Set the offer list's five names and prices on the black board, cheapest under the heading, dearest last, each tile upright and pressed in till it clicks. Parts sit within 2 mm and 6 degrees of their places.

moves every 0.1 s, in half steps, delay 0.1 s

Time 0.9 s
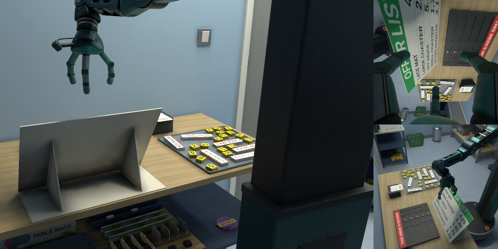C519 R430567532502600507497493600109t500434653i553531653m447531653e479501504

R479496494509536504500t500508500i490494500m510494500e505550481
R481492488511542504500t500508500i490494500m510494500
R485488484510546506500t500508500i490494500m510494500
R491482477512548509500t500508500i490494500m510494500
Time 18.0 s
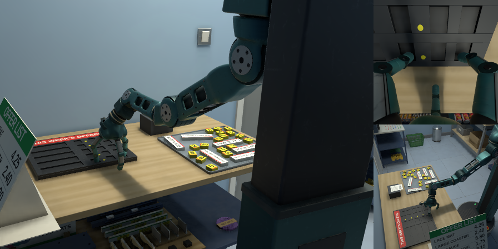C519 R444644562499600502600501504102t500440653i552530652m450529653e501581508

R531514480
R540514473t500505500i498499501
R550516465t500508500
R557520462t500510501i491495501m507496500
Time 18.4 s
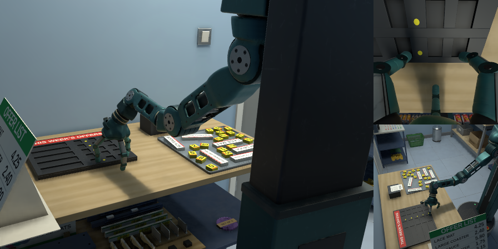C519 R447643560497600504600502505106t500436652i554531652m450529653e505587504

R561520459t500519500i481489499m517490498
R563520460t500529498i472484496m527485495
R562520462t500526499i477487497m518490497
R559520458t500517499i488493499m502499500
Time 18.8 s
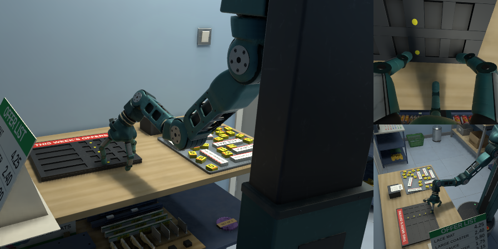C519 R454643556497600504600503506083t500439653i546526652m470517650e511595500

R560520461t500513500i493496500m490506503
R562520462t500511500i497498500m487508503
R564520460t500509500i500500501m489507502
R566520461t500508500i502501500m492505500
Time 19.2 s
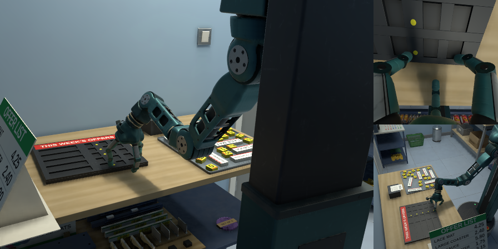C519 R460643552497600504600503506088t500437652i544526652m462522652e516600495

R564520462t500507500i503502501m494504500
R564520462i504503501m495503500
R564520462t500507500i505503501m496502500
R566520463t500507501
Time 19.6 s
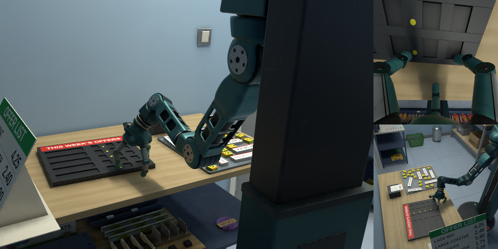C519 R467643548497600505600503506094t500436652i544525652m455526653e520604490

R566520463i506504501m498501500
R566520463t500506501
R566520463
R566520463m499501500
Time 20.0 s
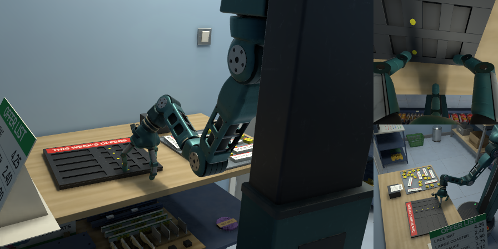C519 R474643544497600505600503506096t500435652i543525652m453527653e525607486

R566520461
R566520461i507504500
R566520463t500506500
R564520462
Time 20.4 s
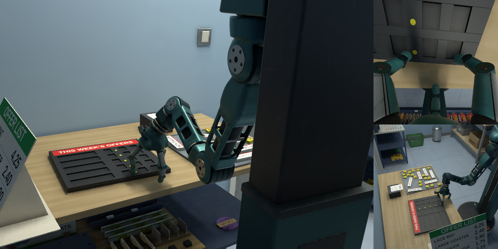C519 R482643539497600505600503506097t500435652i543525652m452528653e529610481

R566520463
R564520462
R566520461i507504501
R566520461
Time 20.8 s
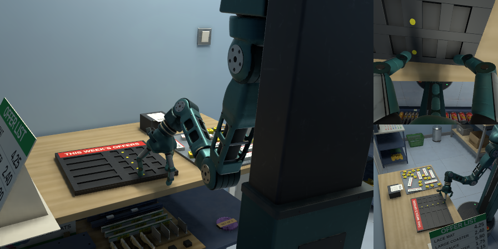C519 R489643536497600505600503507097t500435652i543525651m452528653e533612477

R566520461
R566520461
R564520460
R563520460
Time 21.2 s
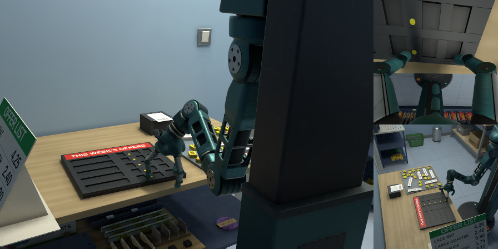C519 R496643532497600506600503507097t500435652i544525651m452528653e536614472

R557520462
R552520466
R548520469
R543520472
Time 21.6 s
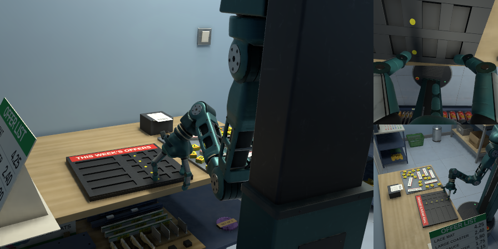C519 R501643529497600506600502507097t500435652i544525651m452528653e538614469

R539520476
R530518484
R525514490
R519502495
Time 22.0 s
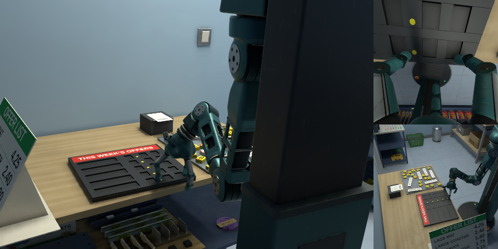C519 R503643528498600504600502507097t500435652i544525651m452528653e538614469

R515488499
R513466499
R509452499t500504500i503502501
R503466499t500501500i502501500m498501500
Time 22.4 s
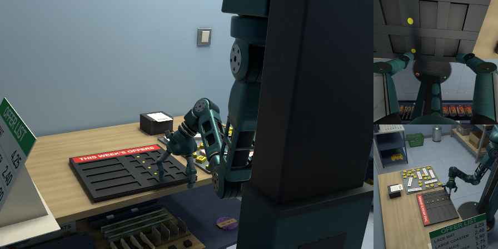C519 R505638528500600500600500504098t500441652i549528652m452528653e537613474

R498488499
Rm498501500
hold
hold
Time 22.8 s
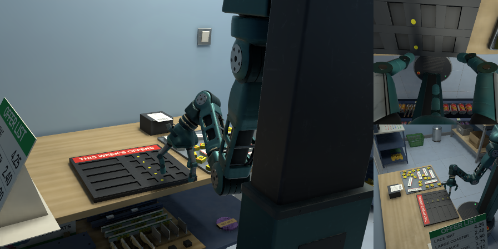C519 R505635528500600500600500503099t500442652i550529652m450529653e537613475

R502490501e501490498
R500474500e501472498
R500460500e501460498
R500458500e501458498
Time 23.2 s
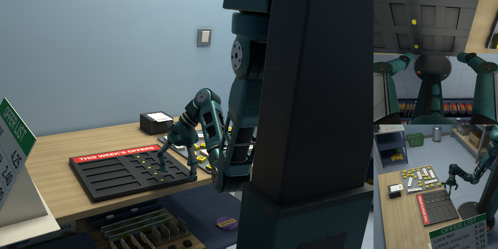C519 R505631528500600500600500504099t500442652i551529652m450529653e537608475

R500466500e501464498
R500480500e501478498
hold
R500500500
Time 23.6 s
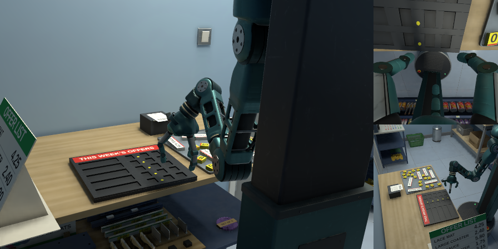C519 R505625528500600500600500504100t500442652i551529652m450529653e537603474

hold
hold
B500500499
B500500493
B500500483
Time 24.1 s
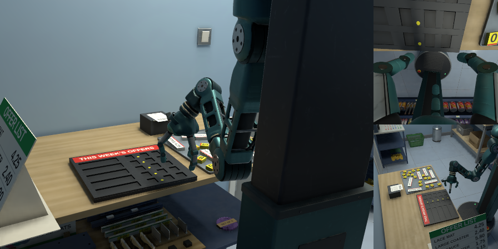C519 R505625528500600500600500503100t500442652i551529652m450529653e537603475

B500500471
R502500501 B500500460
B500500451
R502500501 B500500442
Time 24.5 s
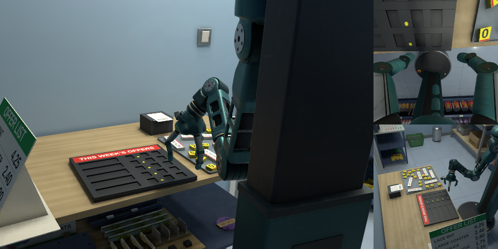C519 R514625532500600500600500494100t500442652i551529652m450529653e542603476

B500500435
B500500429
R502500501500502500500 B500500425
B500500423
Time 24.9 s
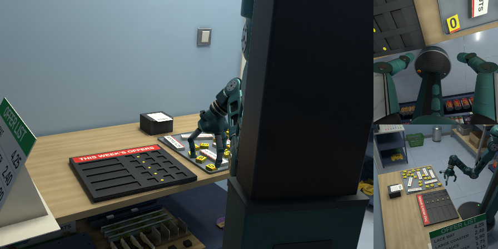C519 R535625537500600500597500474100t500442652i551529652m450529653e551603477

B500500421
B500500422
B500500424
B500500429
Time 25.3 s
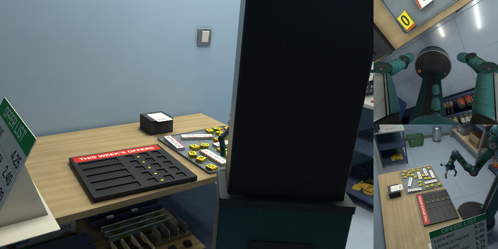C519 R560625538500600500587500451100t500442652i551529652m450529653e561603476

B500500435
R498500499 B500500442
B500500450
B500500460
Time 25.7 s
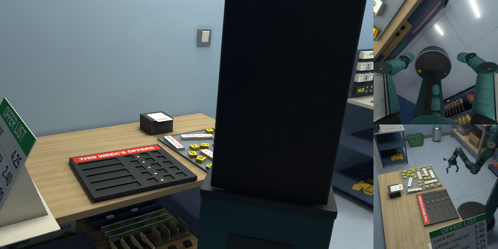C519 R579625535500600500576500435100t500442652i551529652m450529653e568603473

B500500471
B500500482
R497500501 B501500492
R497500501500498500500 B506500499
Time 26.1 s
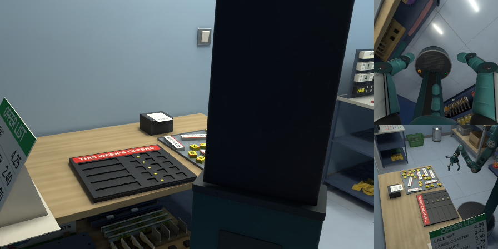C519 R587625532500600500571500430100t500442652i551529652m450529653e571603472

B517500501
B530500501
B542500501
B551500500
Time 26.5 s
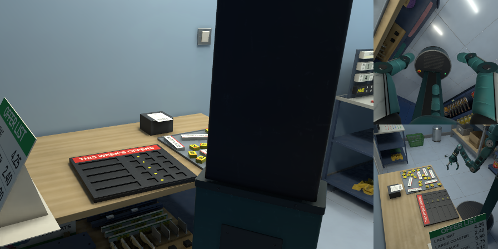C519 R590625540500600500572500430100t500442652i551529652m450529653e575603483

B558500500
B562500500
B564500500
B563500500
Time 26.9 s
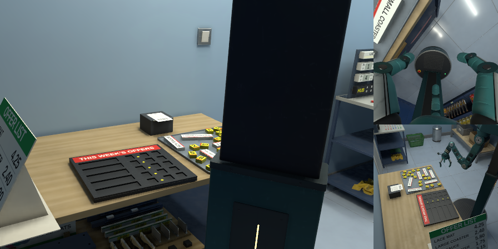C519 R599625564500600500572500430100t500442652i551529652m450529653e585603508

B559500500
B552500500
B544500500
B534500500
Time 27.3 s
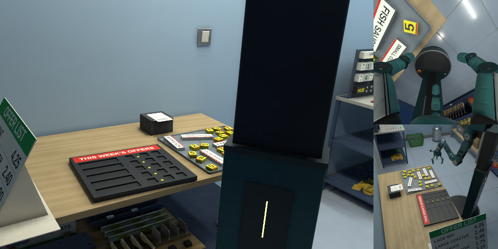C519 R609625588500600499572500430100t500442652i551529652m450529653e593603530

B522500500
hold
B501500505
B499500513
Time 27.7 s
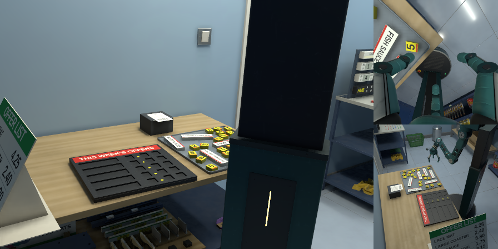C519 R612626595500600499572500430100t500442652i551529652m450529653e595603535

B500500524
B500500534
R499502504 B500500544
B500500552
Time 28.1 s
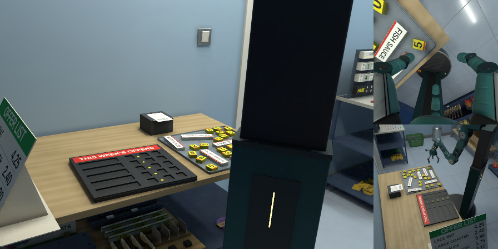C519 R603625597500600500577500436100t500442652i551529652m450529653e591603536

B501500559
B500500565
R499500502 B500500571
B500500575
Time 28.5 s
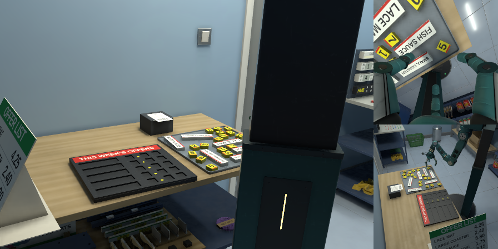C519 R584625600500600500588500452100t500442652i551529652m450529653e583603539

B500500578
B500500580
B500500580
B500500580
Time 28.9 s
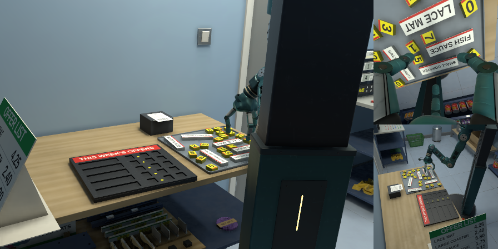C519 R559625600500600500596500474100t500442652i551529652m450529653e573603539

B500500577
B500500573
B500500568
B500500562
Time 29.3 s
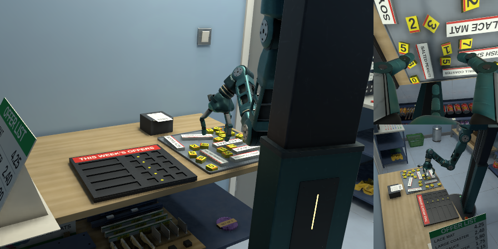C519 R536625593500600500600500496100t500442652i551529652m450529653e563603538

B500500555
B500500547
B500500538
R502500501 B500500529
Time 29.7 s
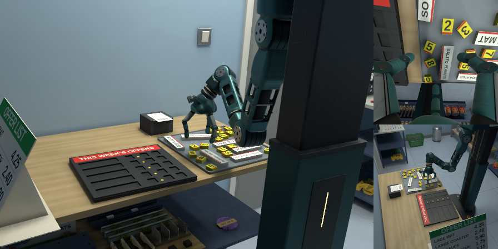C519 R521625585500600500599500512100t500442652i551529652m450529653e557603535

B500500518
B500500508
R502500501
hold
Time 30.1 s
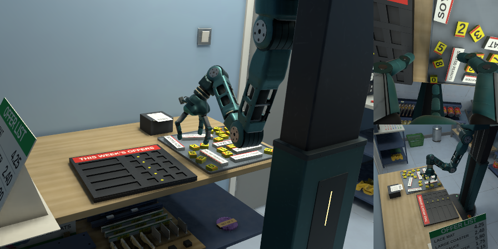C519 R517625583500600500599500517100t500442652i551529652m450529653e556603535

hold
hold
R500504511500502500500t500502500i498499500m501499500
R500510523t500508500i493496500m506496500
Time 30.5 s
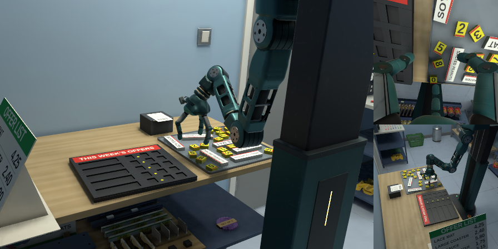C519 R517625583500600500599500517099t500442652i551529652m450529653e556603535

R499516540500504500500t500512500i489494500m510494500
R500524556500508500500t500511500i489494500m510494500
R501530569500510500500t500511500i490494500m510494500
R502532574500510500500t500511500i490494500m510494500
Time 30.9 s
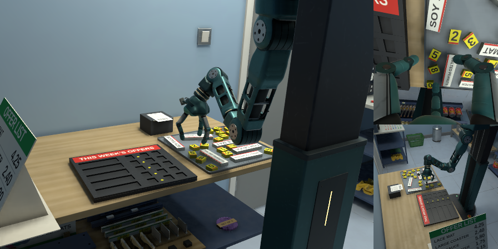C519 R518630593500600499599500512076t500454652i540523652m460523653e555601541

R505528566502508501500t500512500i490494500m511494500
R505526555502506501500t500511500i490494500m511494500
R503522537502504501500t500512497i485491495m515491495
R502518522t500501500i499499500m501499500
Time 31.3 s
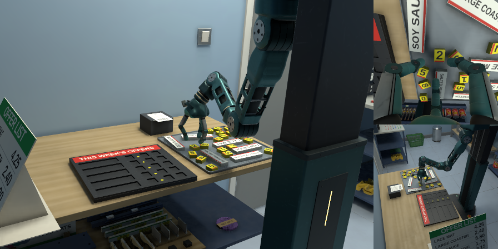C519 R519636607500600499600500507047t500469652i528516652m472516653e555598548

R502516511502502501500t500502499i497498499m503498499
R500514504t500517493i480489490m520488490
R500512500t500500501i501501501m499501501
R499508497
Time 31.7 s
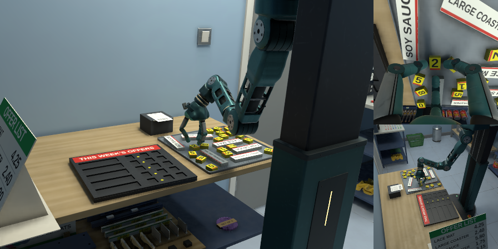C519 R519639609500600500600500506018t500481648i514508647m486508647e555598549

hold
R500502500i505503502
hold
hold
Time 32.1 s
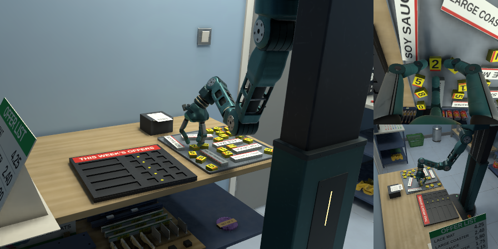C519 R519640609500600500600500506041t500471652i525514652m475514652e555598548

hold
R497510501501500498500
R497522501501502498500
R497522501
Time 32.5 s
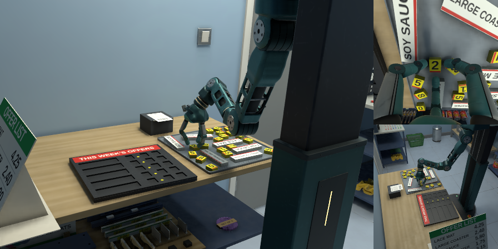C519 R518642609500600500600500505042t500471652i525515652m475515652e555598548

R498516499
hold
hold
hold
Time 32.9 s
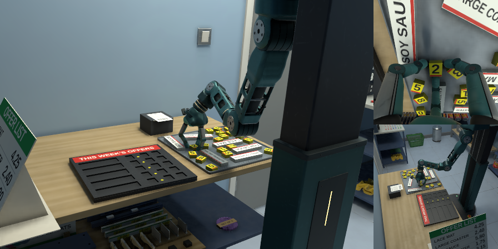C519 R518645609500600500600500505042t500471652i525515652m475515652e555598547

Rt500506500i496497500m505497500
Rt500511500i491495500m509495500
Rt500503499i496498499m504498499
Rt500506497i491495496m508495496
Rt500510495i487492493m513492493
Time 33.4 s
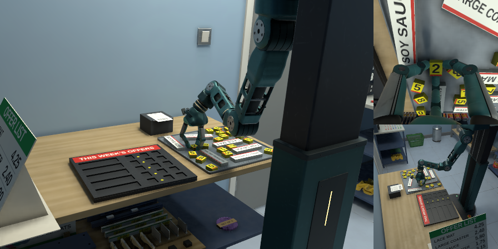C519 R518644609500600500600500505032t500476653i521512653m479512652e555598547

hold
R500498500
R500492500m511494495
R500482500
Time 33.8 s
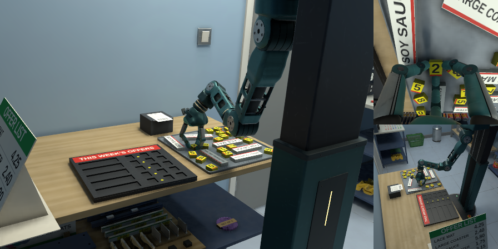C519 R518644609500600500600500505029t500477652i520512651m481511651e555598547

R500474500
R497468497
R492466486
R484468470
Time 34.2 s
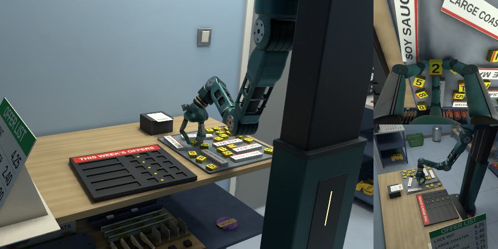C519 R518638608500600500600500505029t500477652i520512651m481511651e554598548

R474472451500502500500
R464474433499504502500
R456478413
R451484400500504500500
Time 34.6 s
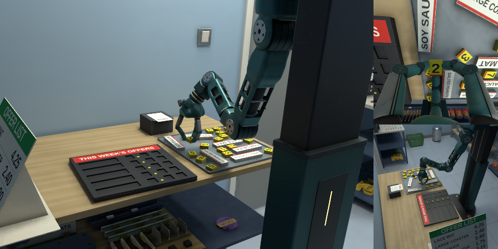C519 R511632596500600500600500503029t500477652i520512651m481511651e553601539

R449490393i489492495m510493496
R449496388498504499500i489492495m510493496
R449504388497504501500i489492495m510493496
R453510392499504502500i489492495m510493495
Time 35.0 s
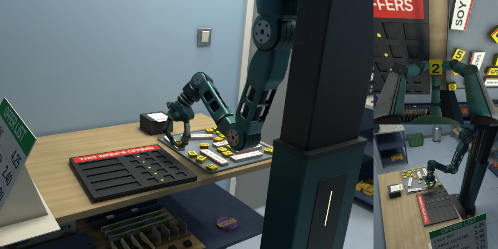C519 R500630573500600501600500500029t500477652i520512651m481511652e554604526

R460514403i489492495m510493495
R466518416i489492495m510493495
R473518432i489492495m510493495
R481518450i489491495m510493495
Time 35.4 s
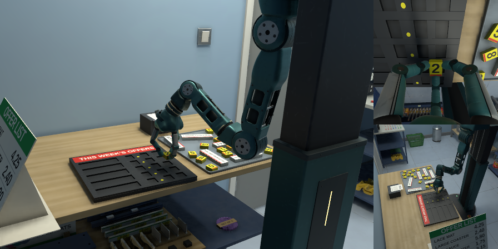C519 R491634553500600501600500499029t500477652i520512652m481511652e558606518

R487516467i489491495m510493495
R493518480498502499500i489491495m510493495
R497518492i489491494m510493495
R498514499499500502500i489491494m510492495
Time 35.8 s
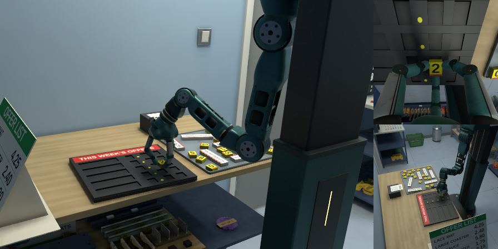C519 R488637546500600500600500498029t500477652i520511652m481511652e559606517

R502510501i490491494m510492495
R502508501i490491495m509492495
R500504500i490491495m509492495
Ri490491495m509492495
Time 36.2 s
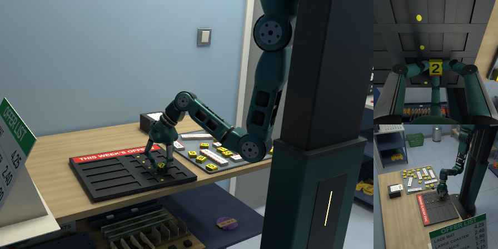C519 R488640546499600500600501498029t500477652i520511652m481511652e560606516

Ri490491495m509492495
Ri490490494m509492495
Ri490490494m509492495
Ri490490494m509492495
R500502500502502501500t500510496i490490495m509492495
R502506501504502501500i490490495m509492495
R502508501503502503500i490490495m509492495
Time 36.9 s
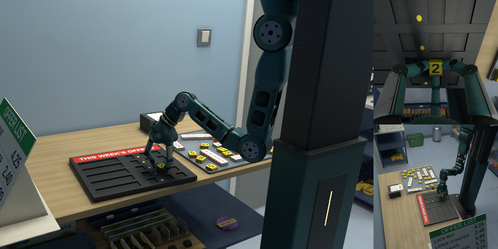C519 R488640546499600501600501498029t500477652i520511652m481511652e561606516

R502506501i490490494m509492495
R502506501i490490494m509492495
R500506500i490490495m509492496
Ri490490495m509492496
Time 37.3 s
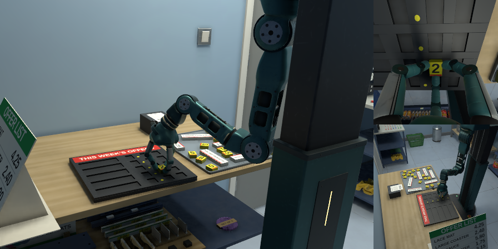C519 R489641546498600502600502497029t500477652i520511652m481511652e562606515

R500502500i490490495m509492496
Ri490490494m509492495
Ri490490494m509492495
Ri490490495m509492495
Rt500505498i495495498m504496498
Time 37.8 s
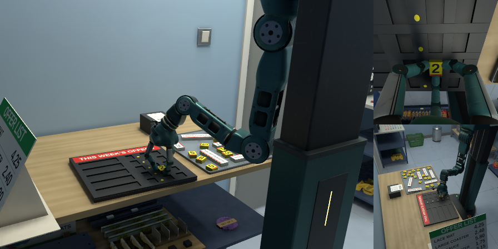C519 R488642546498600502600502497029t500477652i520511652m481511652e562606515

R500502500t500501500i500500501m500500501
Rt500499500i501500500m499500500
R500504500t500498500i501501500m498501500
Rt500498500i502501500m498501500
